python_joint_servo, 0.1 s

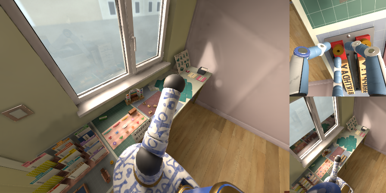R joints 72 48 7 113 -16 20 -8, 229 -379 796, 0 0 -100, 72 -69 0, 35, tips 0 -26 147, 22 12 146, -22 12 146. Torso joints 579. Base. Head -46 44. Camera -3 92 1608, 50 -52 -69, -72 -69 0
arm.servo_j([1.257, 0.834, 0.127, 1.976, -0.279, 0.347, -0.143])
arm.gripper.move(0.035)
arm.move_thumb(0.000, -0.026, 0.147)
arm.move_index(0.022, 0.012, 0.146)
arm.move_middle(-0.022, 0.012, 0.146)
torso.move(0.579)
base.move(0.000, 0.000, 0.000)
head.move(-0.803, 0.767)

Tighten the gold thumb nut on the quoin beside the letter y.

arm.servo_j([1.333, 0.844, 0.217, 1.976, -0.462, 0.368, -0.458])
arm.move_thumb(0.000, -0.025, 0.147)
arm.move_index(0.023, 0.013, 0.146)
arm.move_middle(-0.021, 0.012, 0.146)
